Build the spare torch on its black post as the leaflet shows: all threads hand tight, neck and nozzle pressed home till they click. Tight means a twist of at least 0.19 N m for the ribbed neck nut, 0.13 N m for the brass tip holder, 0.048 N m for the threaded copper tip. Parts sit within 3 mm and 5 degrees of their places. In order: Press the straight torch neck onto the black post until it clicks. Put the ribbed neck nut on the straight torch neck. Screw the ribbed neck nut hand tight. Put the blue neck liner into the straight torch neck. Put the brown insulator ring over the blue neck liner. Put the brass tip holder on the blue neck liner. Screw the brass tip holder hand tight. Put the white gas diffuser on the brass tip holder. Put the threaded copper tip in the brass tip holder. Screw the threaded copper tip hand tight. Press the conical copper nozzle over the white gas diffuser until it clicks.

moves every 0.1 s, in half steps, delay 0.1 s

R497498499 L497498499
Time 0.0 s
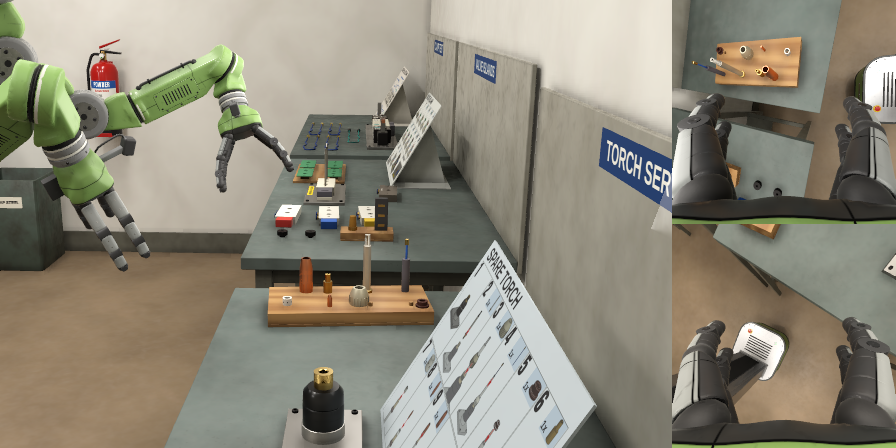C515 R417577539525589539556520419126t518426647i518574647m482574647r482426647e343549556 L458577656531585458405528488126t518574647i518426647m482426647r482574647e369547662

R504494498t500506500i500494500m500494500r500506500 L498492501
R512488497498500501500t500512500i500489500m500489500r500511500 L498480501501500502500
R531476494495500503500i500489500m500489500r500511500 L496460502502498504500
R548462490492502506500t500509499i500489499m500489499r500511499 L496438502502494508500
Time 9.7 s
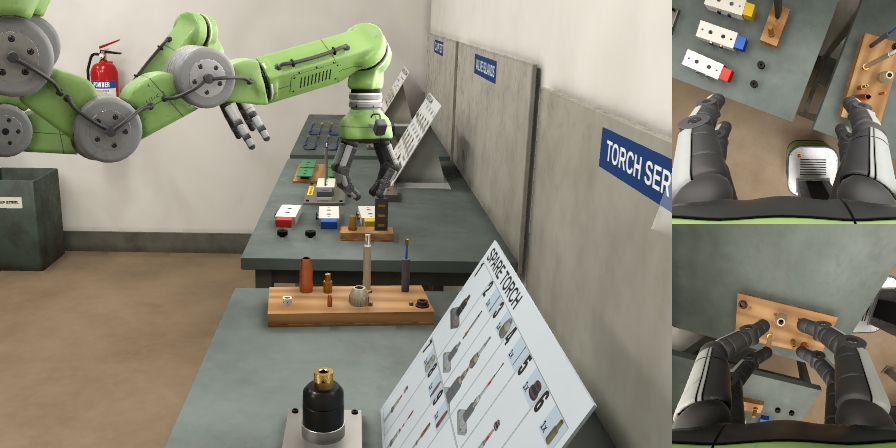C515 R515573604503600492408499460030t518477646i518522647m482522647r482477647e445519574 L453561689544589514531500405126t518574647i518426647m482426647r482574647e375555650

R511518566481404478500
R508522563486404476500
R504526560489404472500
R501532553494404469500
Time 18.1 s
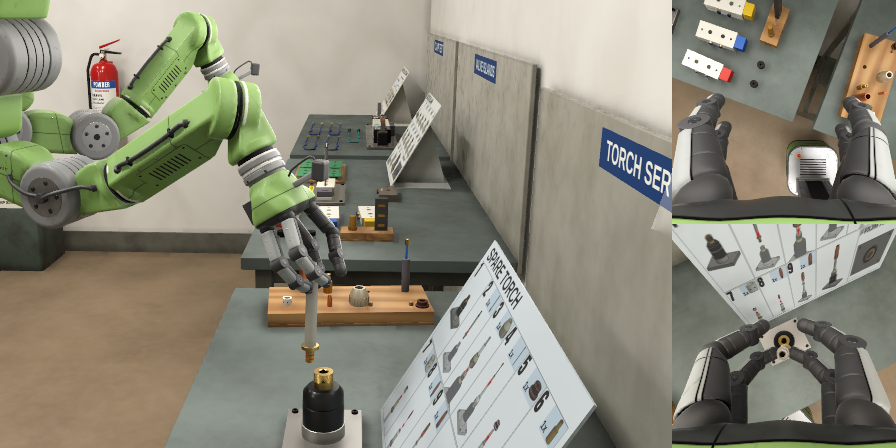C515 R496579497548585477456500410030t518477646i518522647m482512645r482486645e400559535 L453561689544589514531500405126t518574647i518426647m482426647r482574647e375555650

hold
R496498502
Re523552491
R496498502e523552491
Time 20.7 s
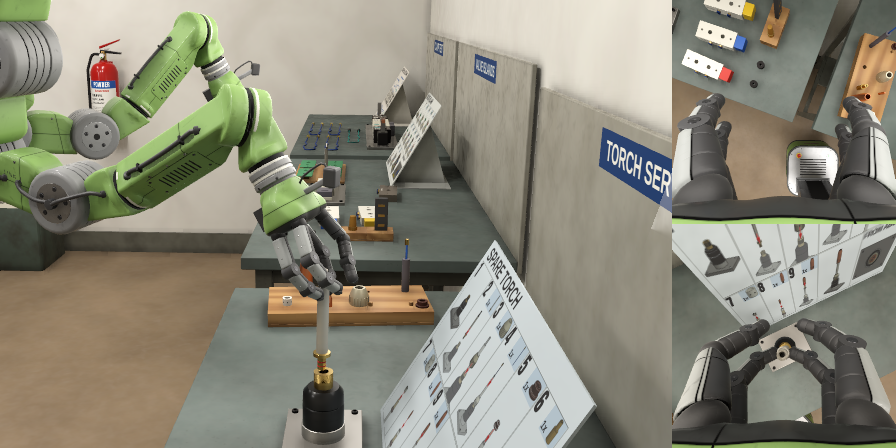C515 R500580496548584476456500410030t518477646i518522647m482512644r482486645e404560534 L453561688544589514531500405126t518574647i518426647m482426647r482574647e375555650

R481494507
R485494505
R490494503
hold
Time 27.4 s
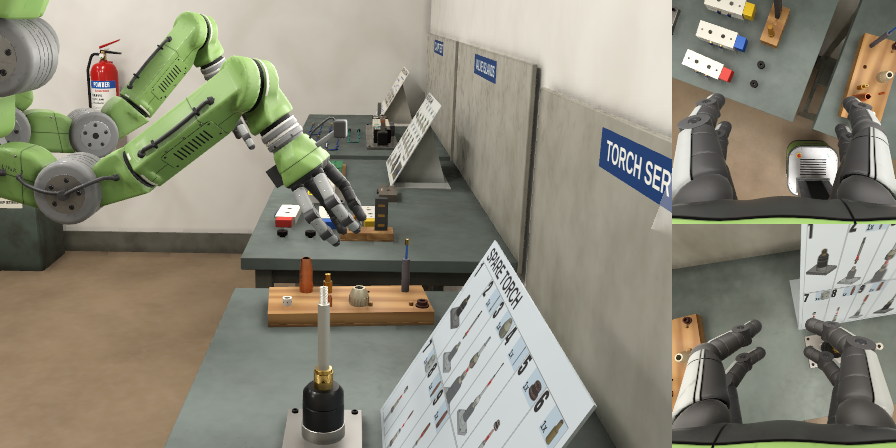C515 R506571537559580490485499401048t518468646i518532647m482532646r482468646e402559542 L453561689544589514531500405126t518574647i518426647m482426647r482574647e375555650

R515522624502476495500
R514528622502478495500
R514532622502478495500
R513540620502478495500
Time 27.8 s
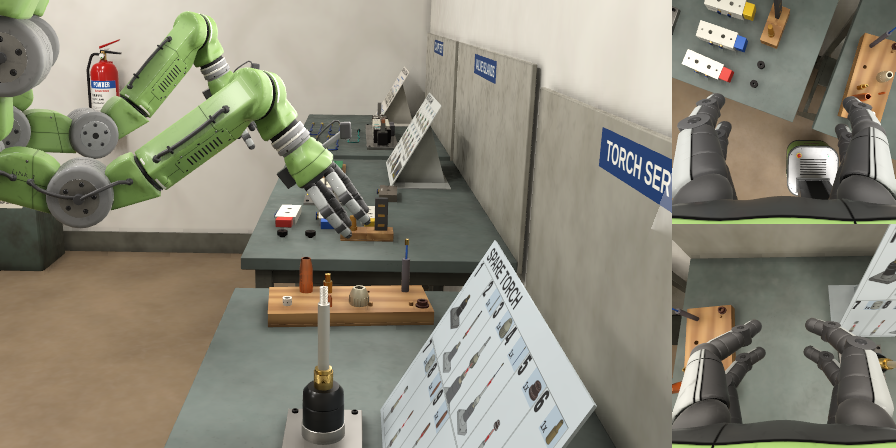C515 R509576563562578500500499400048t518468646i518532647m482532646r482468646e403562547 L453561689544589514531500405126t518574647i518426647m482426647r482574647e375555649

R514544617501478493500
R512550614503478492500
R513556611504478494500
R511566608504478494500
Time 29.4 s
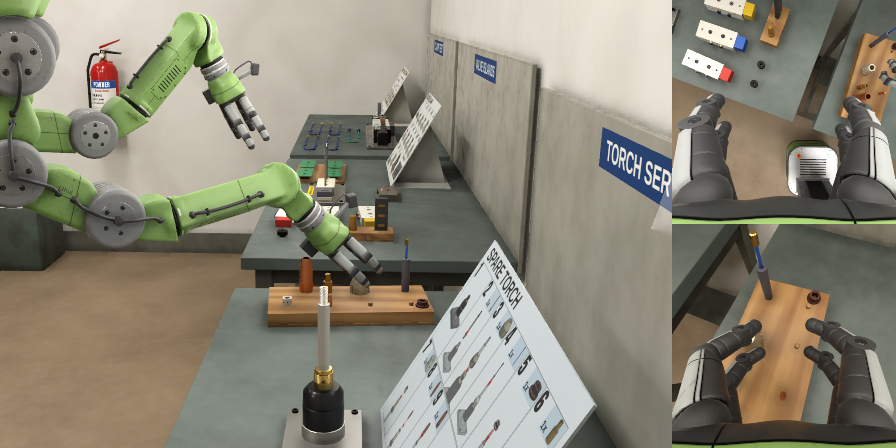C515 R515615615564572526537500407048t518468646i518532647m482532646r482468646e409574558 L453561689544589514531500405126t518574647i518426647m482426647r482574647e375555649

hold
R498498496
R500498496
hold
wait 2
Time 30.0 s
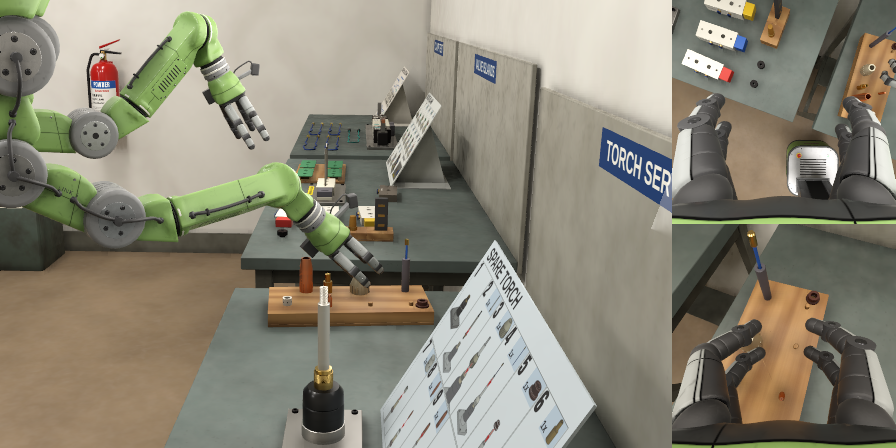C515 R515615615564572526537500407048t518468646i518532647m482532646r482468646e409574558 L453561689544589514531500405126t518574647i518426647m482426647r482574647e375555649

R499498507
R499496521
R499494540499500498500
R499494554
R501494557501500497500
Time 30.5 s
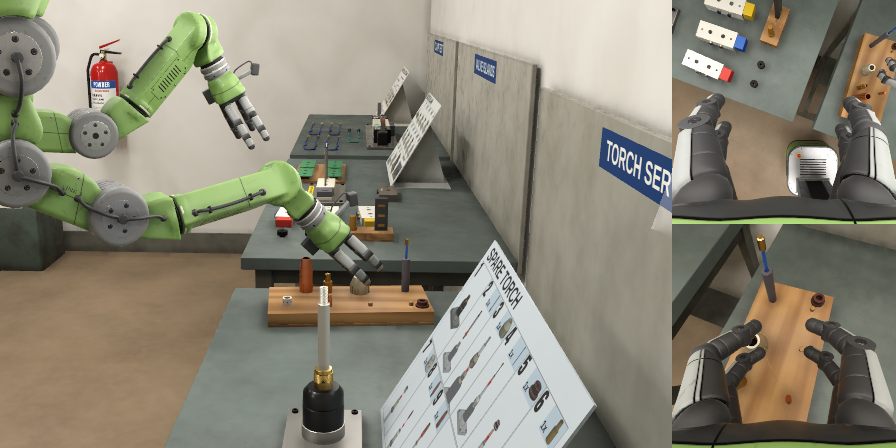C515 R516615619565572526537500407048t518468646i518532647m482532646r482468646e411573560 L453561689544589514531500405126t518574647i518426647m482426647r482574647e375555649

R498498552
R498500534
R498504519
hold
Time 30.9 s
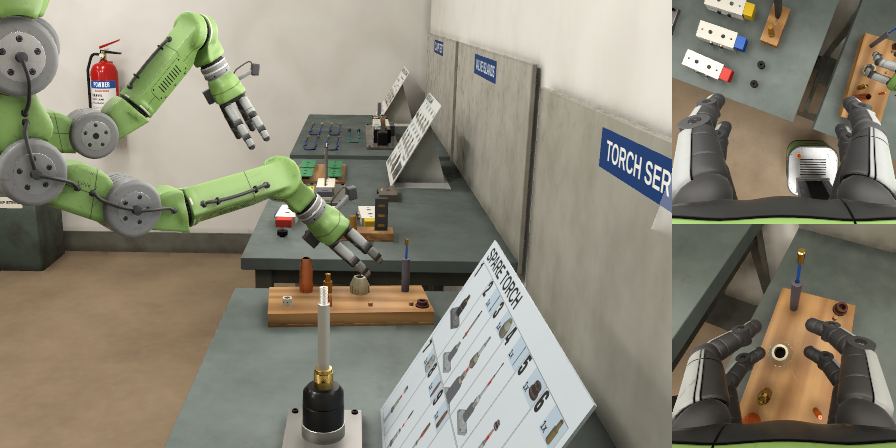C515 R516615629565571526537500407048t518468646i518532647m482532646r482468646e414571566 L453561689544589514531500405126t518574647i518426647m482426647r482574647e375555649

R498500501
hold
hold
R499506498
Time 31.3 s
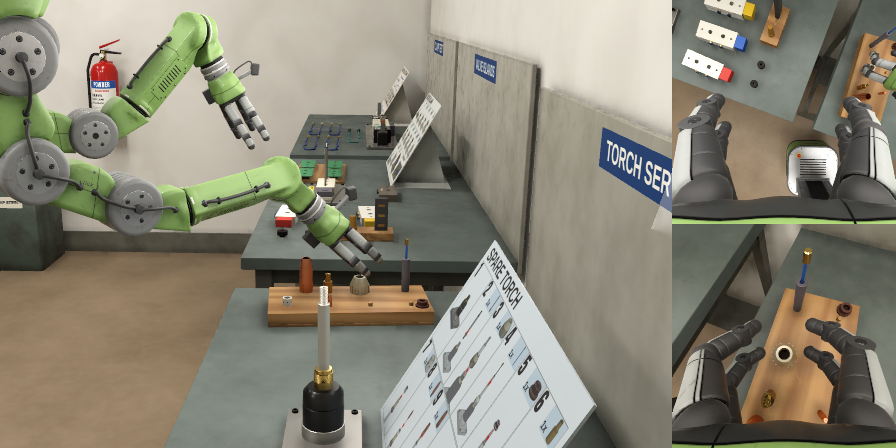C515 R516615631565571526537500407048t518468646i518532647m482532646r482468646e414571567 L453561689544589514531500405126t518574647i518426647m482426647r482574647e375555649

R499512498
R499524498
R497530499502498499500
R497536499
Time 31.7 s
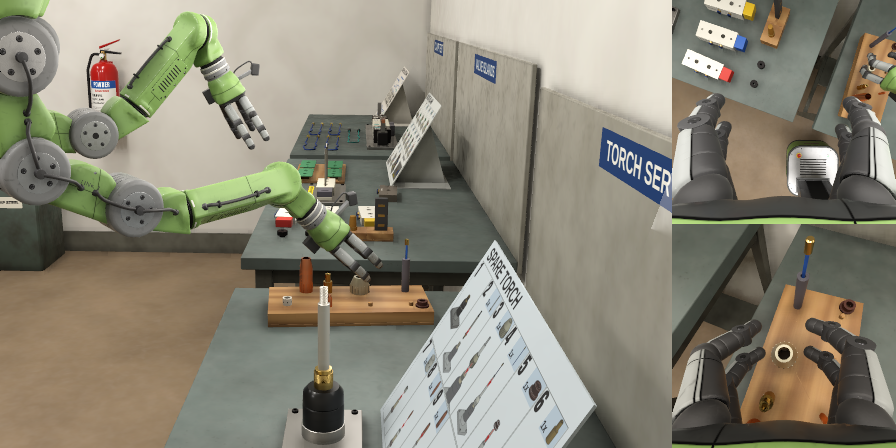C515 R516619631565571526537500407048t518468646i518532647m482532646r482468646e414572567 L453561689544589514531500405126t518574647i518426647m482426647r482574647e375555649

R499530498
R499522498
R497512499
hold
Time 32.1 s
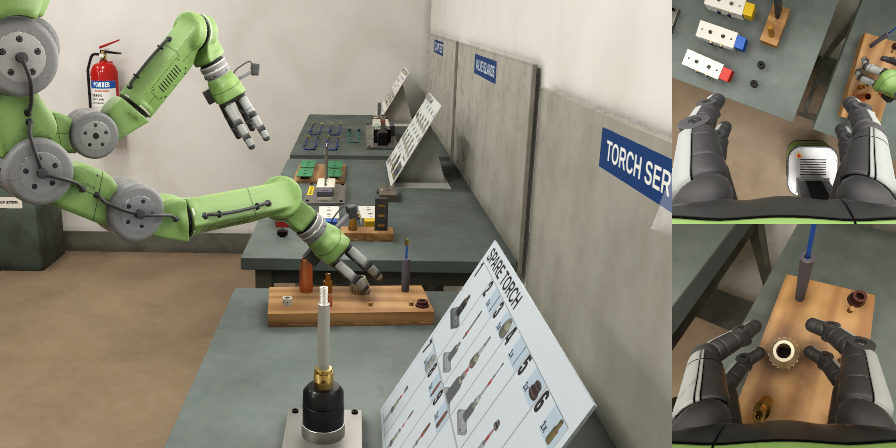C515 R516625631565571527538500407048t518468646i518532647m482532646r482468646e414573567 L453561689544589514531500405126t518574647i518426647m482426647r482574647e375555649

hold
R499498498
hold
Rm500491500r500509500
Rm500490501r500510501
Rm500490501r500510501
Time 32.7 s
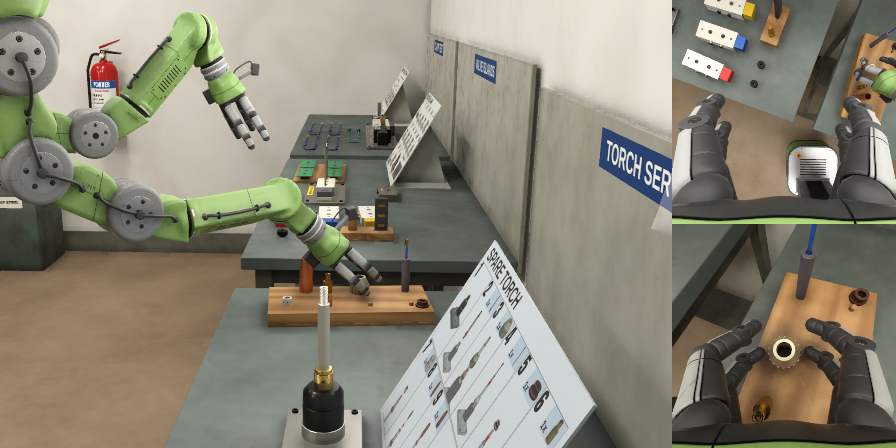C515 R516625631565571527538500407048t518468646i518532647m482531646r482470646e414573567 L453561689544589514531500405126t518574647i518426647m482426647r482574647e375555649

Rm500489500r500511500
Rm500488499r500512499
Rm500487499r500513499
Rm500487498r500513498
hold
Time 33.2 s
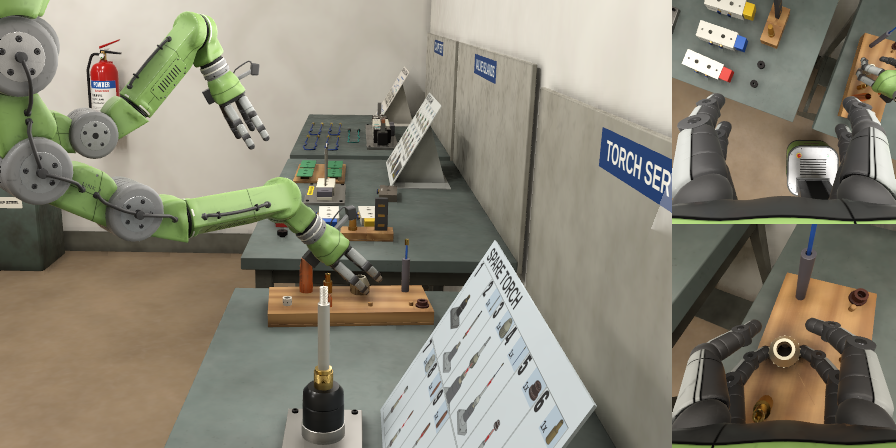C515 R516625631565571527538500407048t518468646i518532647m482524649r482476649e414573567 L453561689544589514531500405126t518574647i518426647m482426647r482574647e375555649

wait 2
R499488498
R498472496500502500500
R498444487499506498500
R495422476500508500500
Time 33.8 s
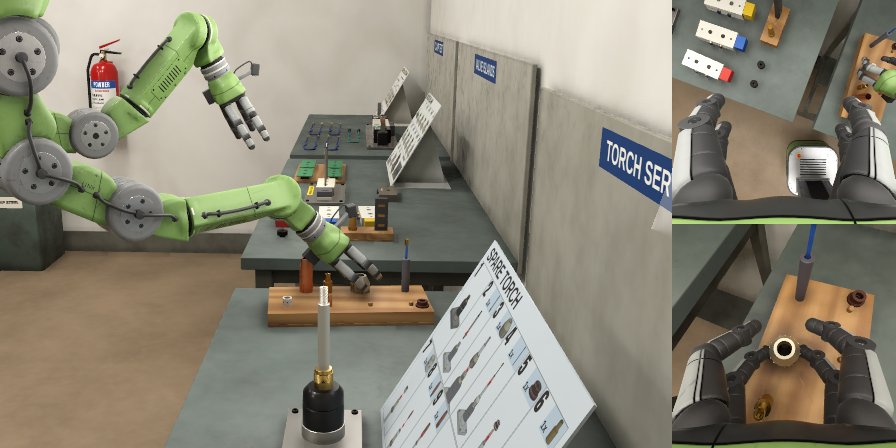C515 R516623630565571527537500407048t518468646i518532647m482524649r482477649e414573566 L453561689544589514531500405126t518574647i518426647m482426647r482574647e375555649

R492408451500512500500
R489406426500516500500
R488414406500518500500
R488424397500518500500
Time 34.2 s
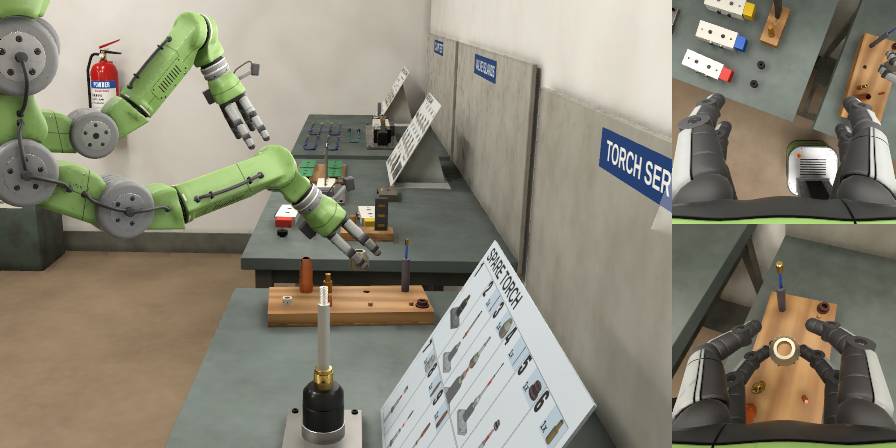C515 R515607621567571521530500405048t518468646i518532647m482524649r482477649e410571562 L453561689544589514531500405126t518574647i518426647m482426647r482574647e375555649

R488434391500518500500
R486440387500518500500
R484446383498518501500
R485450381498518501500
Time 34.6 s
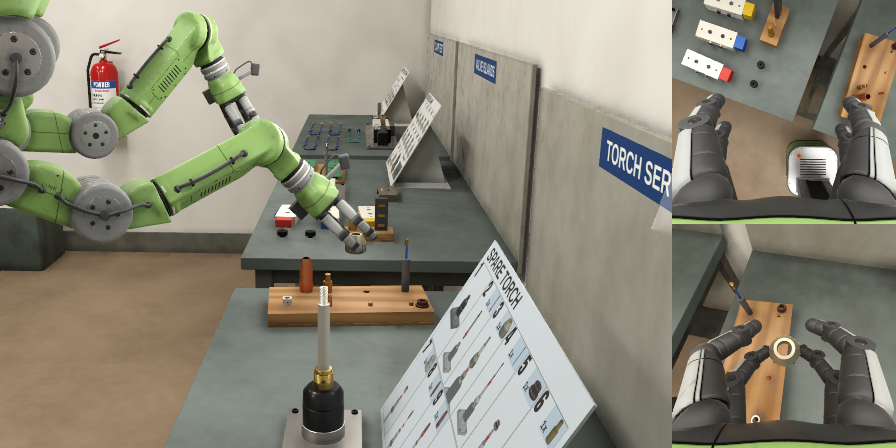C515 R512593600570571514519501402048t518468646i518532647m482524649r482477649e404571554 L453561689544589514531500405126t518574647i518426647m482426647r482574647e375555649

R485454381498518501500
R484458379500518500500
R483460377500518500500
R485462376497518499500
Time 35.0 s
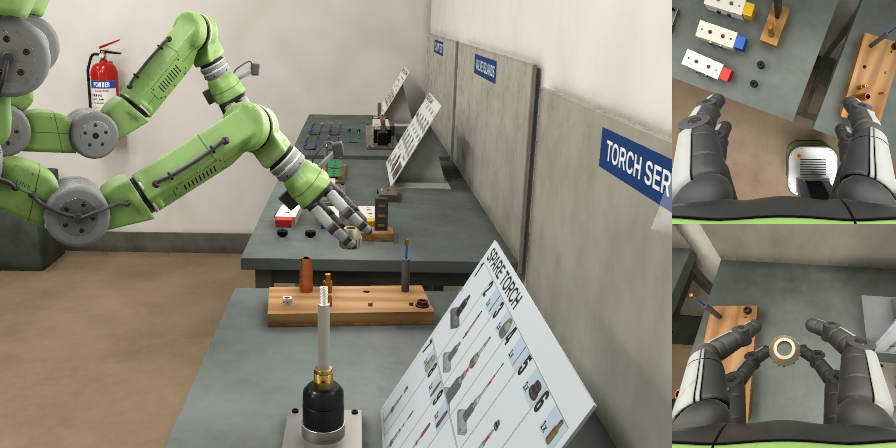C515 R509584576570571506507501400048t518468646i518532647m482524649r482477649e398570548 L453561689544589514531500405126t518574647i518426647m482426647r482574647e375555650

R485466376497518499500
R483470377498518501500
R483470375500518500500
R483472375500518500500
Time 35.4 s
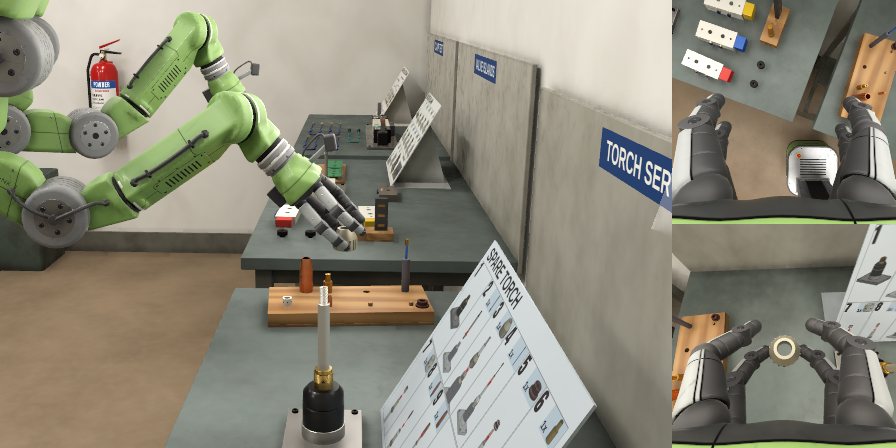C515 R507578551571571497496500400048t518468646i518532647m482524649r482477649e394569543 L453561689544589514531500405126t518574647i518426647m482426647r482574647e375555650

R483476375498518501500
R483478375498518501500
R483482375498520501500
R484486379500520500500
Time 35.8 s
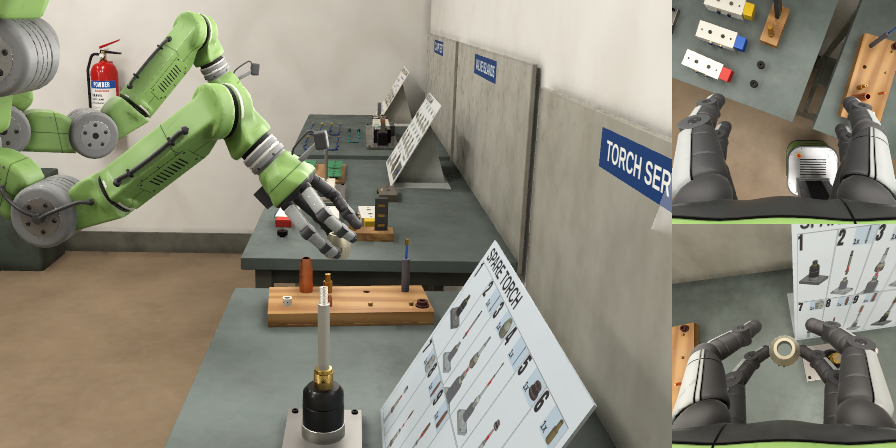C515 R503573525570571489484500401048t518468646i518532647m482524649r482477649e394567540 L453561689544589514531500405126t518574647i518426647m482426647r482574647e375555650

R485492390500520500500
R487498407498518501500
R488508433498518501500
R491516453497516499500
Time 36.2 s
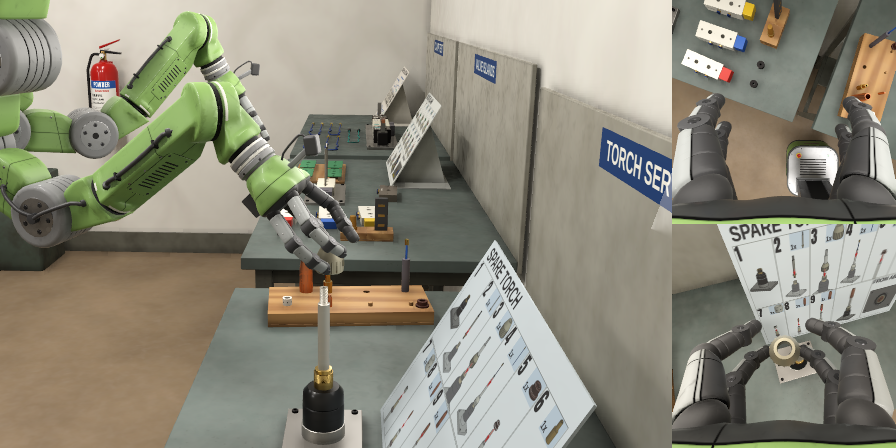C515 R501572503568571480471501404048t518468646i518532647m482524650r482477649e396567536 L453561688544589514531500405126t518574647i518426647m482426647r482574647e375555650

R495530476
R496540491
R496538500
R496526502
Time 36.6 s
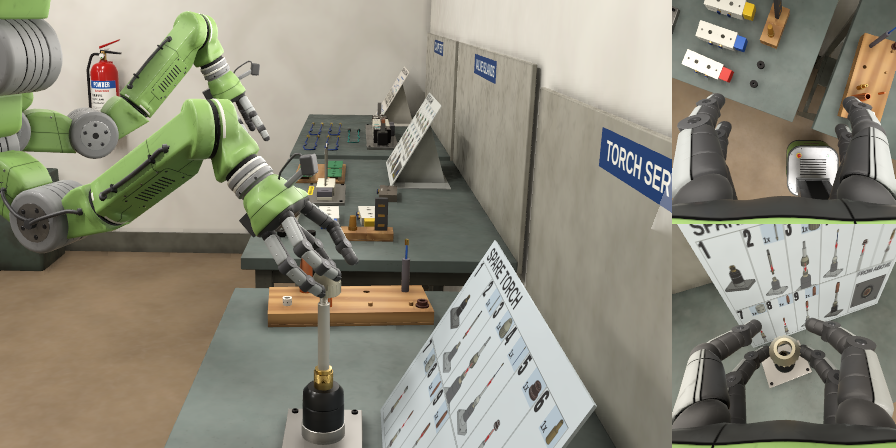C515 R500578496566571475465500406048t518468646i518532647m482524650r482477649e395569536 L453561688544589514531500405126t518574647i518426647m482426647r482574647e375555650

R498512501
hold
hold
hold
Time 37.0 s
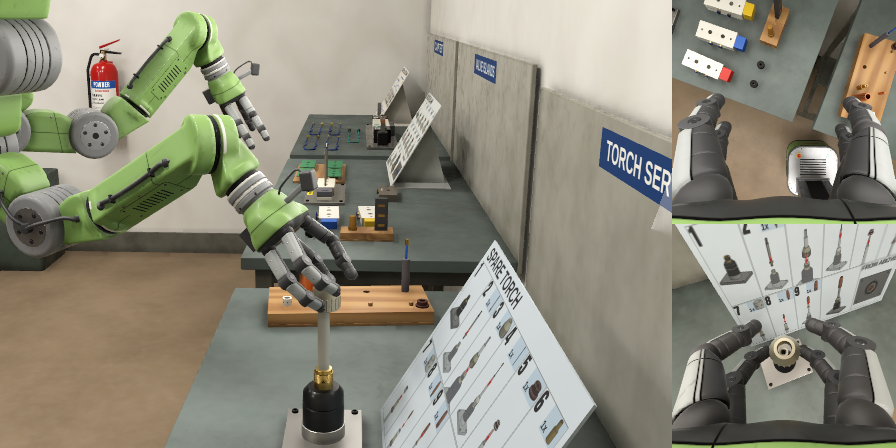C515 R500582496566571475465500406048t518468646i518532647m482524650r482477649e393571537 L453561688544589514531500405126t518574647i518426647m482426647r482574647e375555650

hold
hold
R496496502
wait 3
R496500502
R495502503
R493506503
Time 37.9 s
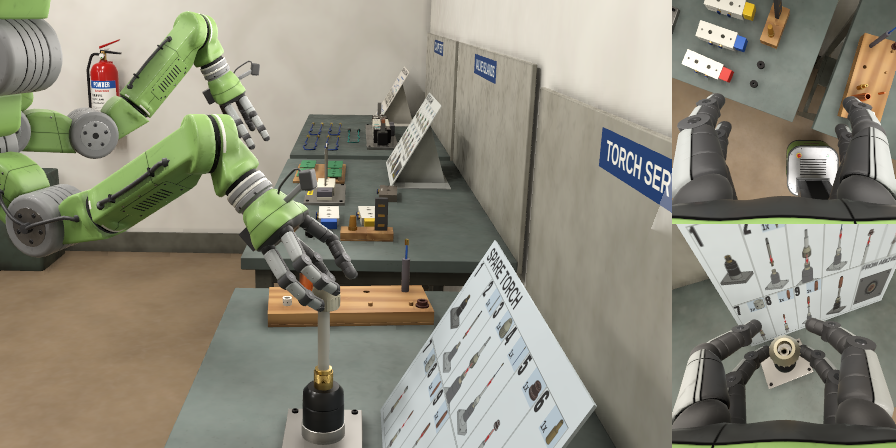C515 R500582497566571475465500406048t518468646i518532647m482524650r482477649e393571537 L453561688544589514531500405126t518574647i518426647m482426647r482574647e375555650

R495508503
R496508502
R498508501
R497508499
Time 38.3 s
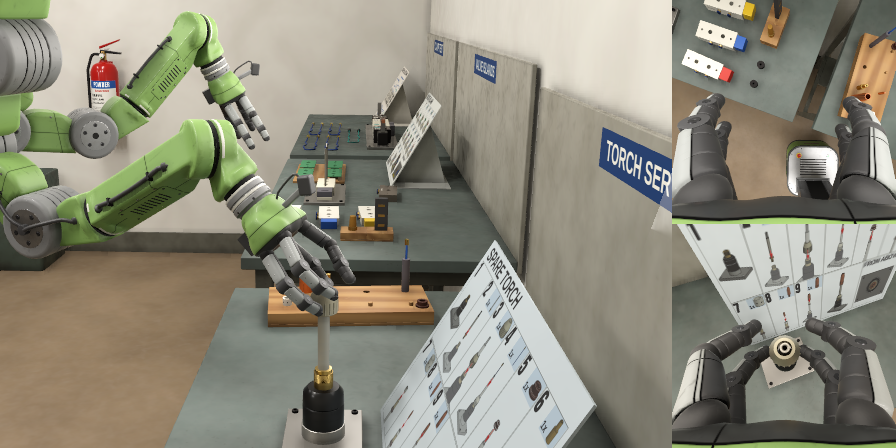C515 R499583497566571475465500406048t518468646i518532647m482524650r482477649e392571537 L453561689544589514531500405126t518574647i518426647m482426647r482574647e375555650

R497508499
R497508499
R498508501
R498508501
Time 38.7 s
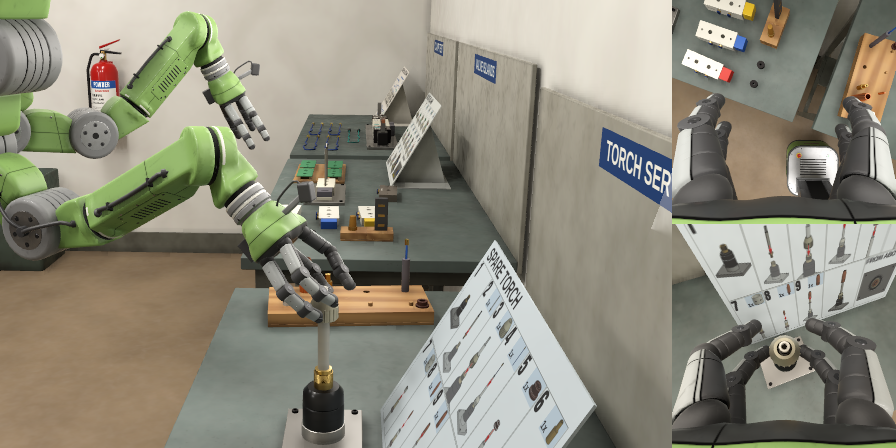C515 R499586497566571475465500406048t518468646i518532647m482524650r482477649e392572538 L453561688544589514531500405126t518574647i518426647m482426647r482574647e375555650

R498508501
R496510500
R496510500
R497508499
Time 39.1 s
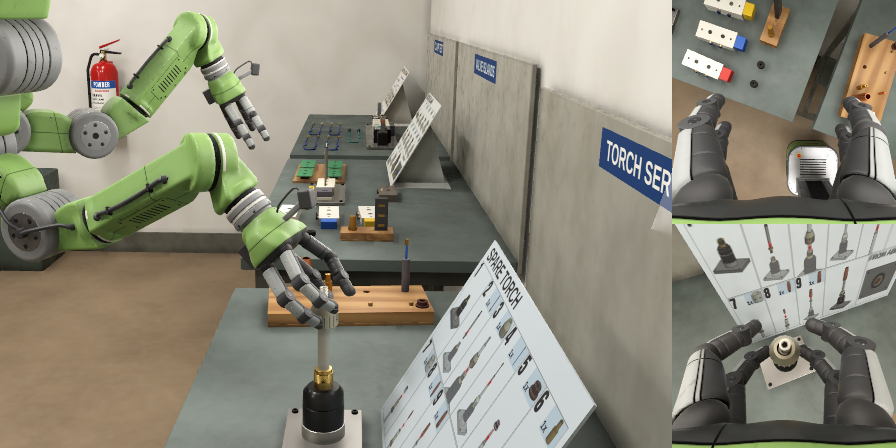C515 R499588497566571475465500406048t518468646i518532647m482524650r482477649e391573538 L453561688544589514531500405126t518574647i518426647m482426647r482574647e375555650

R498504501
hold
hold
R497498499
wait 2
R498506501
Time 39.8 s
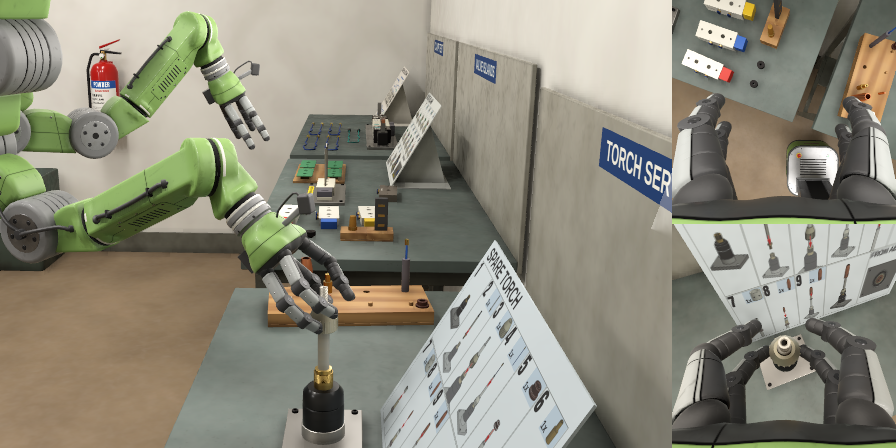C515 R499590497566571475465500406048t518468646i518532647m482524650r482477649e390573538 L453561689544589514531500405126t518574647i518426647m482426647r482574647e375555650

R498516501
R498532501
R498546501
R497554499
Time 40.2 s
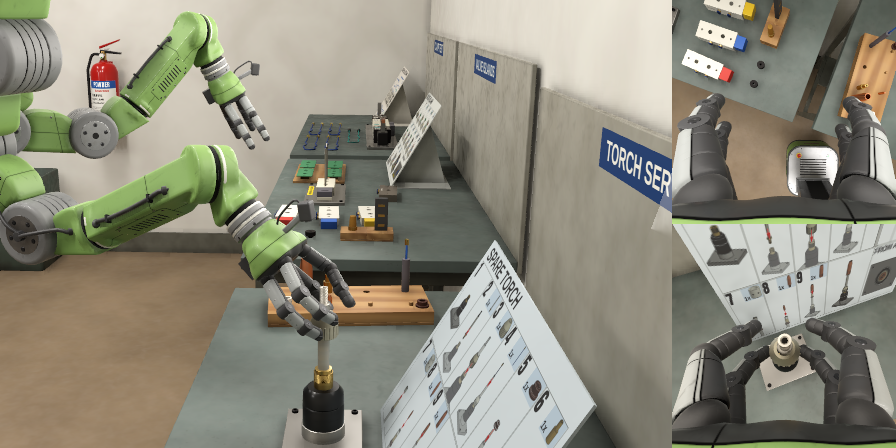C515 R499593497566571475465500406048t518468646i518532647m482524650r482477649e390574538 L453561689544589514531500405126t518574647i518426647m482426647r482574647e375555650

R496552500
R496540500
R496528502
R498518501
